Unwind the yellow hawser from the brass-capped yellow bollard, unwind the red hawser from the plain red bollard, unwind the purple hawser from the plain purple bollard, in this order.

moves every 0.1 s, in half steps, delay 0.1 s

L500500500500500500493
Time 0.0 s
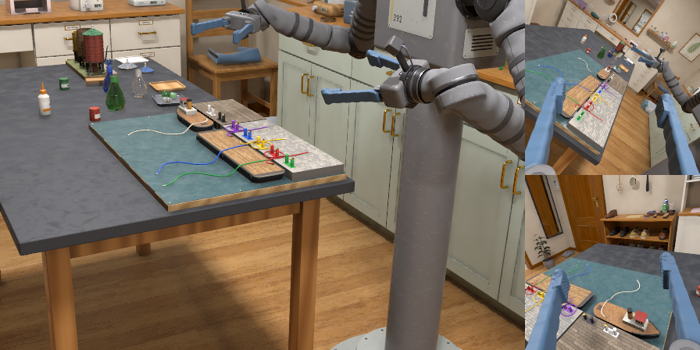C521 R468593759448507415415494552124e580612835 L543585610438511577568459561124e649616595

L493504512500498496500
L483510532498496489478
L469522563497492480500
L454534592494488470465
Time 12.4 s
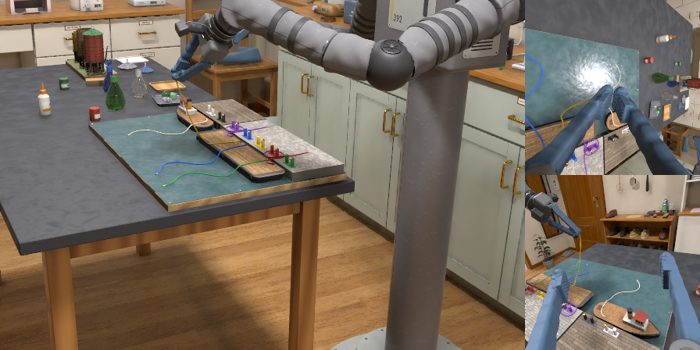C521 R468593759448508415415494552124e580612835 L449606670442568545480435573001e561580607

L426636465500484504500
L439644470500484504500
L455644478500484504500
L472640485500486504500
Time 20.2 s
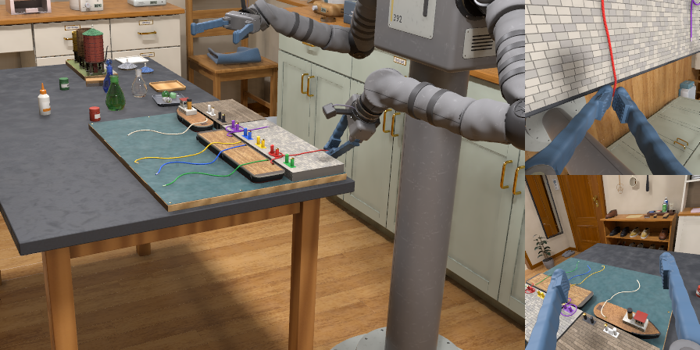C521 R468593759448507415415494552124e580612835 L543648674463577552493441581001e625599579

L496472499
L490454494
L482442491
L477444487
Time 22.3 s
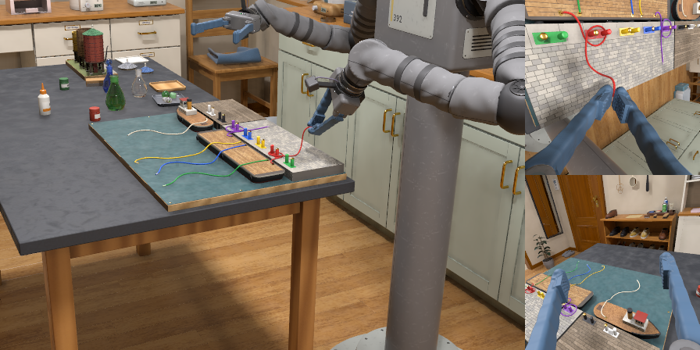C521 R468593759448507415415494552124e580612835 L529628662462576553493440580001e617588574

L384446429503500503500
L376452444
L379456481503500503500
L387454525
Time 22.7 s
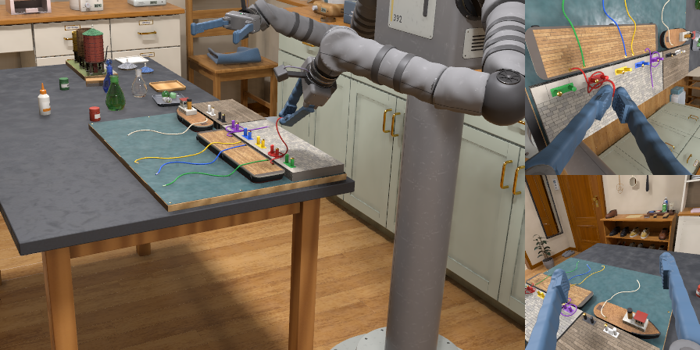C521 R469593759448508415415494552124e580612835 L510620653461574555494439579001e606585576

L416452573502498501500
L452448602
L510446602
L559444585501498503500
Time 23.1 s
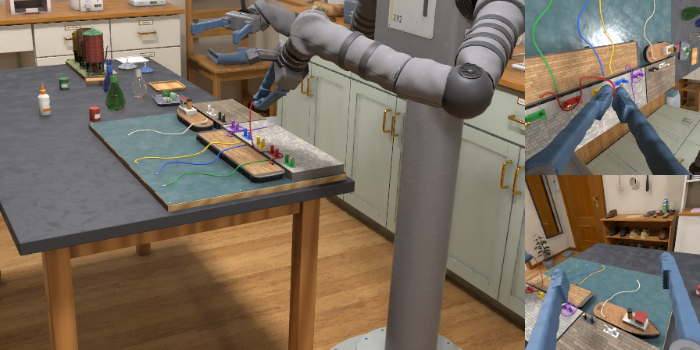C521 R468593759448507415415494552124e580612835 L500613666461574555494438578001e591584582

L591438542501496503500
L598432495
L581430446502494501500
L554432411
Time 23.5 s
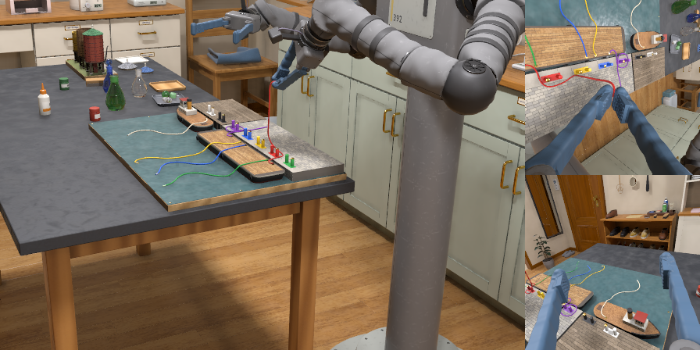C521 R468593759448507415415494552124e580612835 L514603669459573554493438578001e598581577

L505436393502494501500
L460440392502492501500
L419448404502492501500
L393458416502492501500
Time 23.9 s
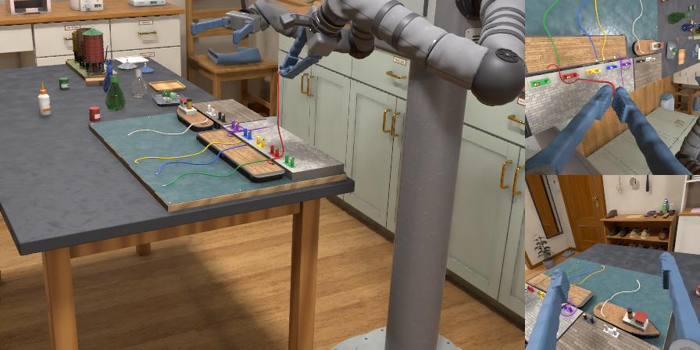C521 R469593759448507415415494552124e580612835 L511593653456572553490437577001e604575573

L378470423502492501500
L372486425502490501500
L374508428501488503500
L376534433501486503500
